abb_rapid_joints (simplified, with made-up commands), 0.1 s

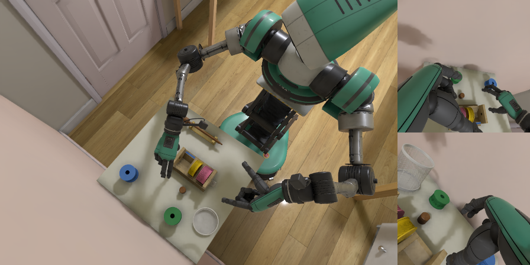R joints 72 39 -49 92 54 -59 12, 663 -126 1024, 31 10 -95, 83 47 32, 81, tips 15 -2 125, 24 95 126, 6 95 126, -10 40 66, -22 39 59. L joints 82 39 -34 92 -101 79 -97, 593 101 1216, 2 -88 -48, -94 -18 30, 72, tips 15 12 123, 16 -105 124, 6 -44 75, -10 -40 66, -22 -39 60. Torso joints 230. Camera 738 100 1885, -26 -25 -93, -68 73 -1
T_ROB_R: MoveAbsJ [71.5,39.0,-48.6,92.0,53.9,-59.2,12.1], v10, fine, tool0;
T_ROB_R: g_MoveTo 81.2;
T_ROB_R: Set_thumb [15.4,-1.5,124.7];
T_ROB_R: Set_index [23.8,94.6,126.0];
T_ROB_R: Set_middle [6.2,94.7,125.5];
T_ROB_R: Set_ring [-10.2,40.2,65.9];
T_ROB_R: Set_little [-21.7,39.0,59.5];
T_ROB_L: MoveAbsJ [81.6,38.9,-34.0,92.4,-101.4,79.0,-97.2], v10, fine, tool0;
T_ROB_L: g_MoveTo 71.8;
T_ROB_L: Set_thumb [15.1,12.3,123.0];
T_ROB_L: Set_index [15.7,-105.3,123.8];
T_ROB_L: Set_middle [6.4,-43.7,74.8];
T_ROB_L: Set_ring [-9.5,-39.9,66.4];
T_ROB_L: Set_little [-21.7,-39.1,60.0];
Set_torso [230.1];

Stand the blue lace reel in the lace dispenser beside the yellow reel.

T_ROB_R: MoveAbsJ [73.3,38.7,-50.8,88.8,52.1,-57.6,3.9], v150, fine, tool0;
T_ROB_R: g_MoveTo 81.4;
T_ROB_R: Set_thumb [15.5,-0.7,124.7];
T_ROB_R: Set_index [23.7,94.4,125.9];
T_ROB_R: Set_middle [6.1,94.7,125.5];
T_ROB_R: Set_ring [-10.3,40.1,65.9];
T_ROB_R: Set_little [-21.3,39.1,59.4];
T_ROB_L: g_MoveTo 71.5;
T_ROB_L: Set_thumb [15.0,12.0,123.1];
T_ROB_L: Set_index [15.6,-105.5,124.2];
T_ROB_L: Set_middle [6.5,-43.7,74.6];
T_ROB_L: Set_little [-21.5,-39.1,59.9];
